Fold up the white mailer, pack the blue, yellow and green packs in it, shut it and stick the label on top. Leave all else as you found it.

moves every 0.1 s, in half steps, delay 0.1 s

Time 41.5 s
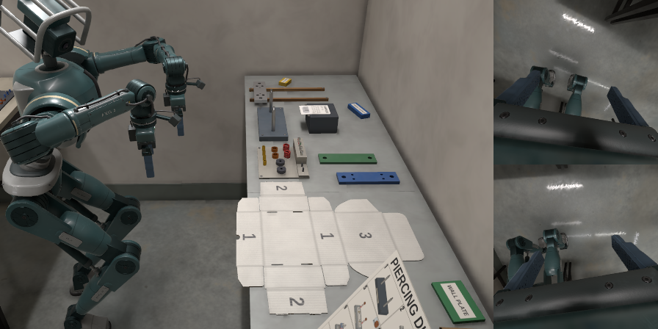C533 R433677524500600500520500402110e378631474 L442692604499600500519500402110e415647673

hold
R500496500 L500496500
R500486500e500486500 L500486500e500486500
R500472500e500470500 L500472500e500470500
R500458500e500458500 L500458500e500460500
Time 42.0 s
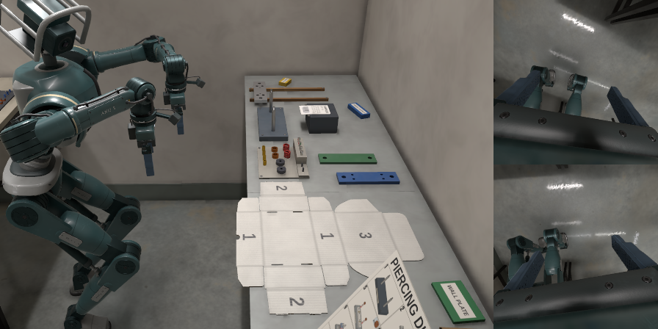C533 R433674524500600500520500402110e378628474 L442689604499600500519500402110e415644673

R500450500e499454503 L500450500e500454500
R500450500e499454503 L500452500e499456498
R500458500e500458500 L500458500e500460500
R500458500e500458500 L500458500e500458500
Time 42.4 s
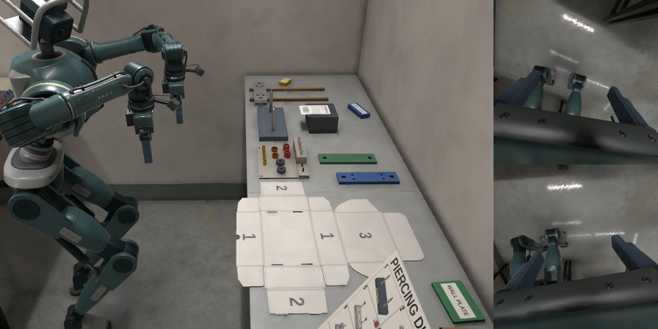C533 R433663524501600500520500402110e377618475 L442678604499600500519500402110e415634673

R500462500e500460500 L500460500e500458500
R500462500e500462500 L500462500e500462500
R500462500e500462500 L500462500e500462500
R500462500e500462500 L500462500e500462500
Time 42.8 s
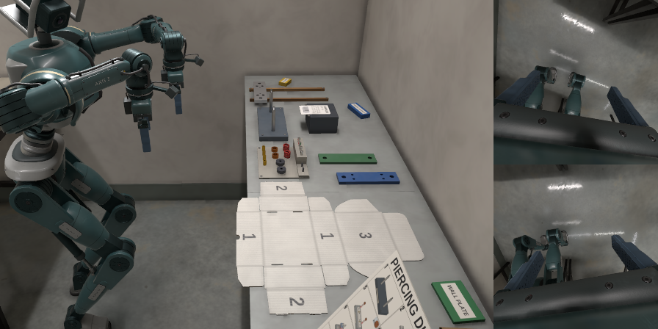C533 R433655524500600500520500402110e377609475 L442670604499600500519500402110e415625673

R500462500e500462500 L500462500e500462500
R500464500e502464499 L500464500e500462500
R500462500e502462499 L500462500e500462500
R500466500e501462497 L500468500e501464502
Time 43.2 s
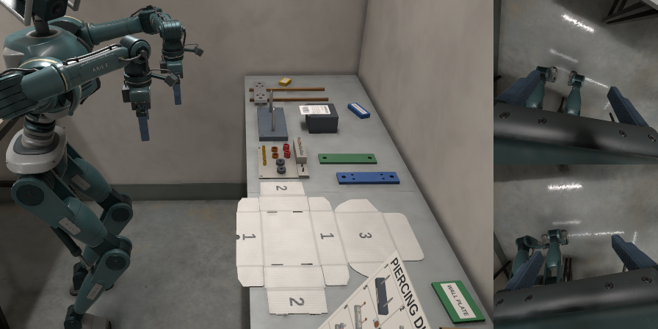C533 R433647524500600500520500402110e378601474 L442661604499600500519500402110e415617673

R500478500e501472497 L500478500e501470502
R500492500
L500498500
hold
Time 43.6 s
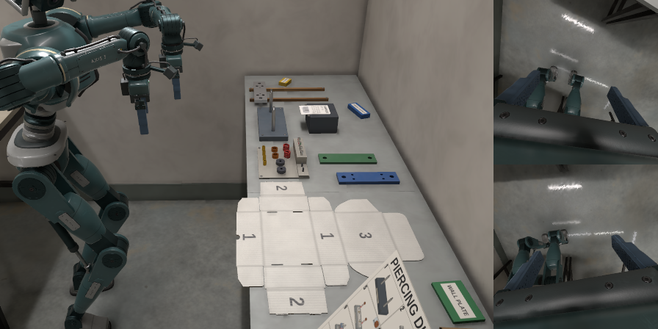C533 R433644524500600500520500402110e378598474 L442659604499600500519500402110e415613673

hold
hold
hold
B501498500
B504495499
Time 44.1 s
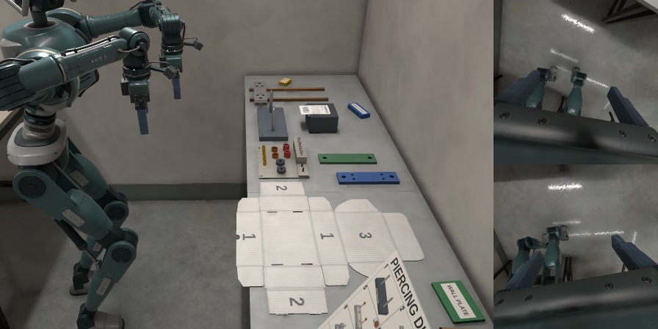C533 R434644524500600500520500402110e378598474 L442659604499600500519500402110e415613673

B507492498
B509488497
B511485496
B514482495
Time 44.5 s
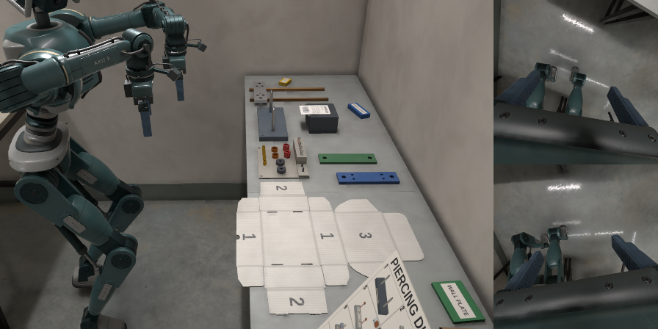C533 R437644520500600500520500402110e380598471 L446659600499600500519500402110e418613670

B516479494
B518476494
B520474494
B522471493
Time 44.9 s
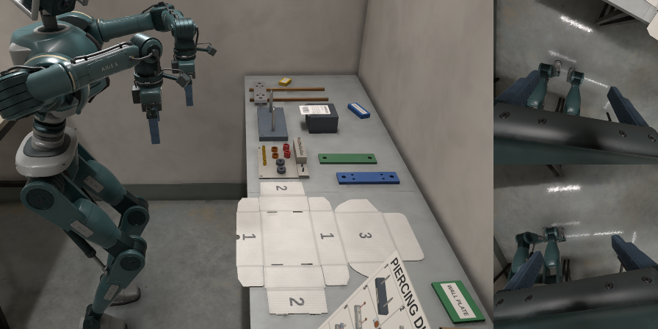C533 R445644509501600500518500402110e389598460 L456658588499600500517500401110e431613658

B524469492
B526467492
B527465491
B527464491
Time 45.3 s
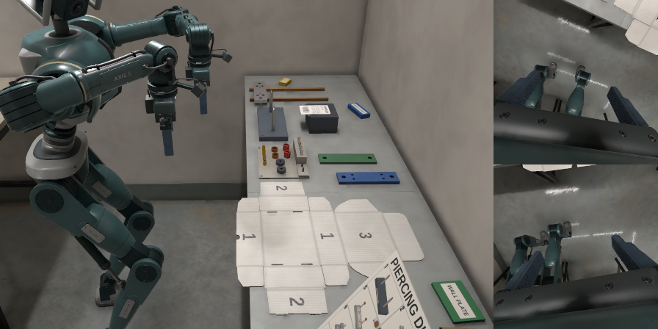C533 R457644494500600500515500401110e399598447 L470658573499600500514500401110e446613644

B528463490
B529462490
B530461490
B530460490
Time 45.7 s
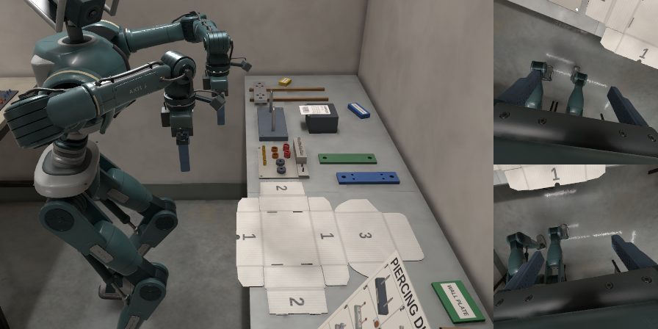C533 R469644477500600500512500401110e410598432 L484659556499600500511500401110e463613627

B530460490
B530461490
B530462491
B529462491
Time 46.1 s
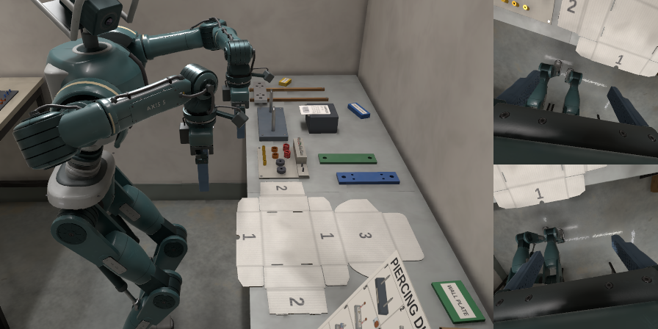C533 R482644459500600500509500400110e421598415 L499658537499600500508500400110e480613609

B528463491
B527464491
B526466491
B525468492
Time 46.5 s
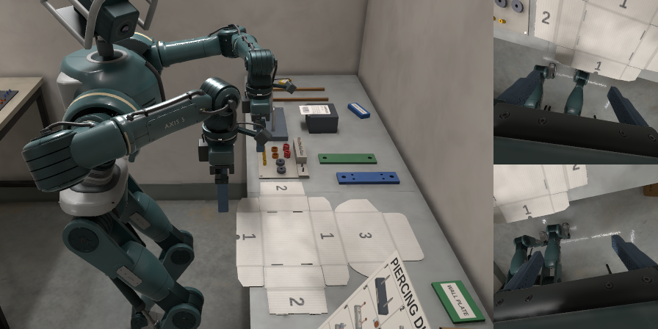C533 R492644442500600500507500400110e430598400 L512659519499600500506500400110e494613592

B523470492
B521472493
B519475494
B517478494
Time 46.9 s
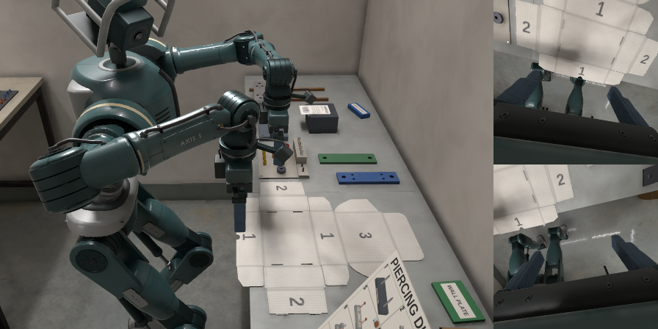C533 R501644428500600500505500400110e438598388 L522659505499600500503500400110e506613578

B515480495
B513483496
B511486497
B508490497
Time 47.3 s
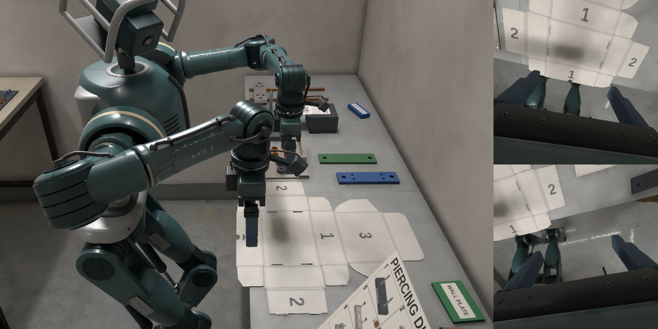C533 R506644420500600500503500400110e442598380 L528659497499600500502500400110e513613570

B505493498
B503497499
hold
hold
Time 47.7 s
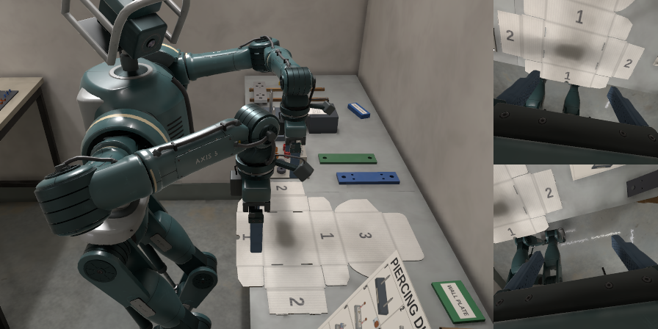C533 R507644418500600500503500400110e443598378 L529658494499600500502500400110e514613567

hold
hold
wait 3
R500502500
R499504498500502500500
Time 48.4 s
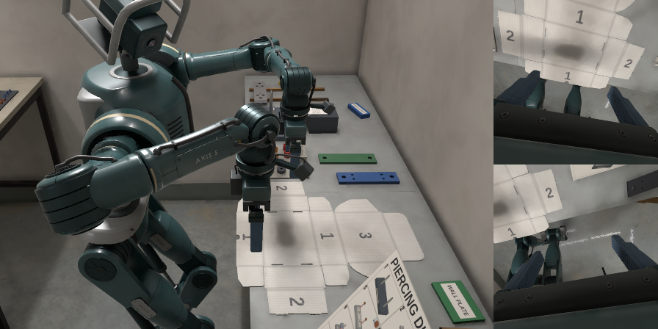C533 R507644418500600500503500400110e443598378 L529658495499600500502500400110e514613567

R498510496502504499500
R499514494504506500500e493514494
R498520492504508500500e490516493
R498524492504510500500e492522493
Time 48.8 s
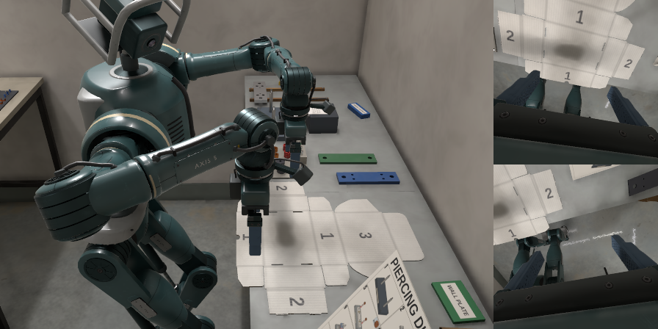C533 R507646417501600502499502400110e442601377 L529659495499600500502500400110e514613567

R497530495506512499500e491528491
R497534499506512499500e493534490
R498538501509512500500e496538491
R501542506510512502500e499544489
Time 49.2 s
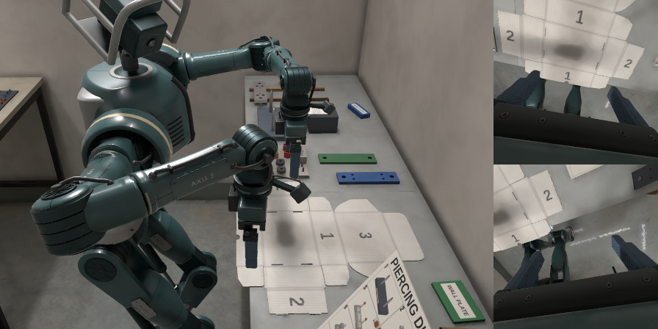C533 R506653416501600507491507401110e440608375 L529659495499600500502500400110e514613567

R501546513509510500500e502546490
R502550519509508500500e508544494
R504548527510508502500e513544494
R504550533510506502500e520546495
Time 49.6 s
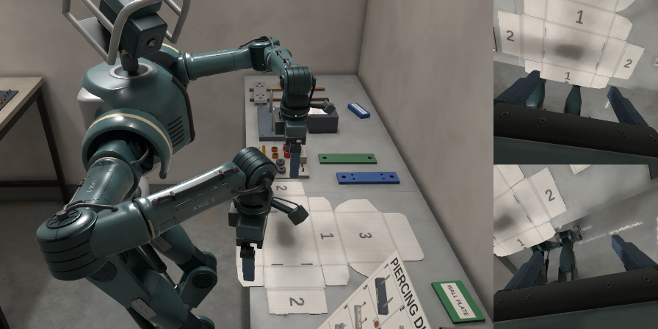C533 R507663419501599514483514402110e442618374 L529659495499600500502500400110e514613567

R506548541510502502500e527546496
R507546548507500501500
R505546553505498502500e537540503 Le498500501
R504542556505496502500e542534505
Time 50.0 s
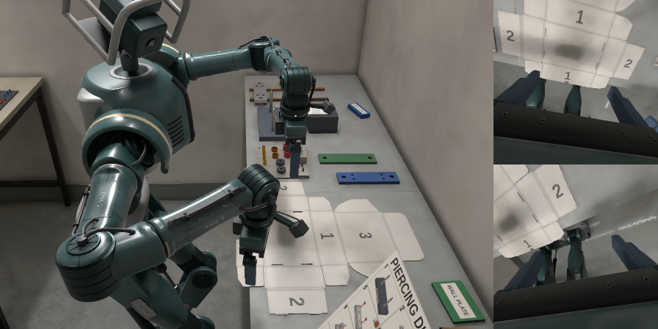C533 R508674428500598520481520404110e449628374 L529658495499600500502500400110e514613567

R504536557503494501500e547526507
R502534556500492500500e549520510
R501530555500492500500e547514511
R498528552497492499500e548508513
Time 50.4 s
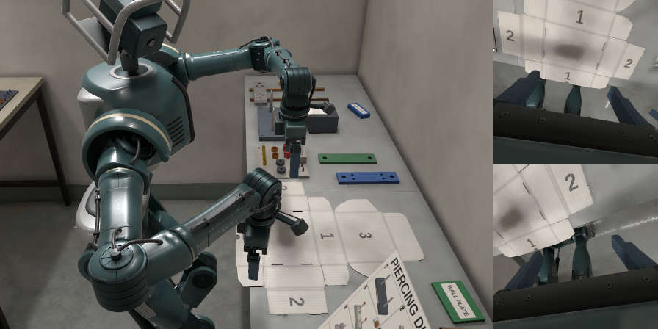C533 R509682440498598521486521403110e459632376 L529659495499600500502500400110e514613567

R497526546495490498500e549502515
R496522539495490498500e544496515
R494520534493490499500e542492514
R493518528492490497500e541486516
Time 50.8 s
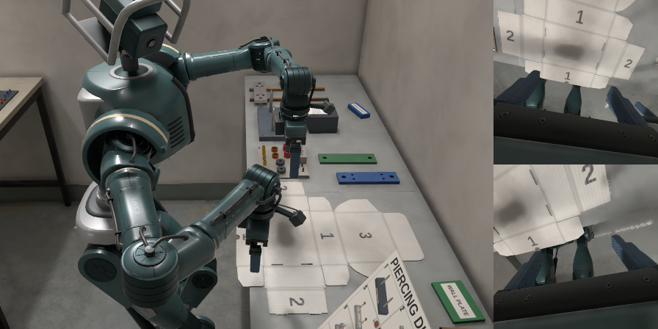C533 R509687450498599517493517402110e469632379 L529658495499600500502500400110e514613567

R494514520492492497500e533486514
R496512515492494497500e531484514
R496512511492494497500e529482515
R497510508493494499500e522486510
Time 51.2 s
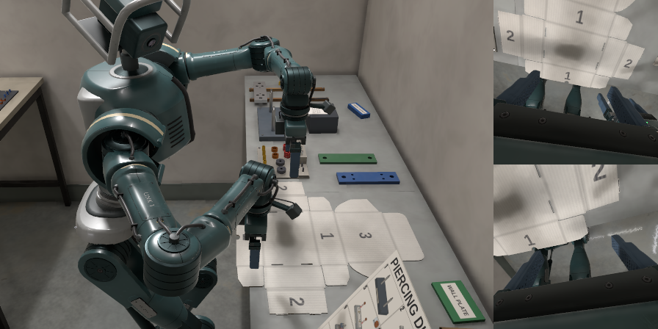C533 R507691454499599510499510401110e476628382 L529659495499600500502500400110e514614567

R497506503495496498500e516490510
R497506503495498498500
R498504501497498499500
R500502500498498501500e505494502
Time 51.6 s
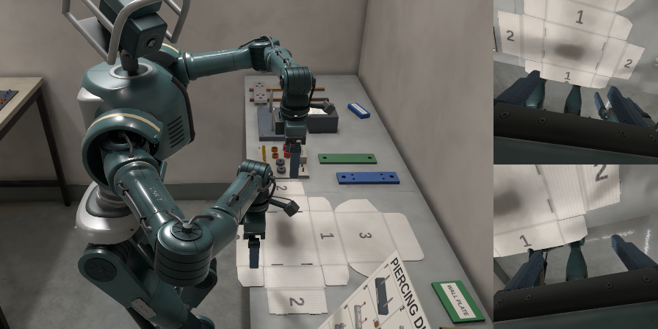C533 R507692455500600506502506400110e479627383 L529658495499600500502500400110e514613567

Re505492502
hold
hold
hold
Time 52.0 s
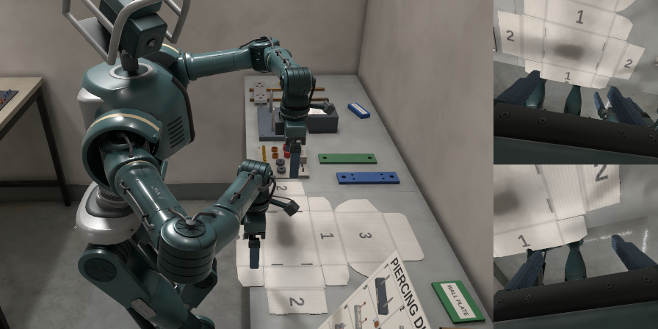C533 R507692455499600506502506400110e479626384 L529659495499600500502500400110e514613567

R497514503500500500470 L491510513500500500470
R497532508 L481524531
R498558514 L469546556497500499500
R499574518 L458562577
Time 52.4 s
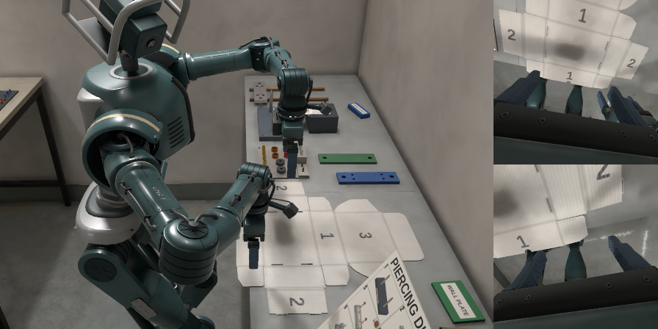C533 R507697456500600505502505400092e482629385 L527662499500600500502500400110e514617575

R499566516502500499500 L449570590496500500500
R499544512 L446574593
R498522505 L444574594498498501500e462536604
L444576594498498501500
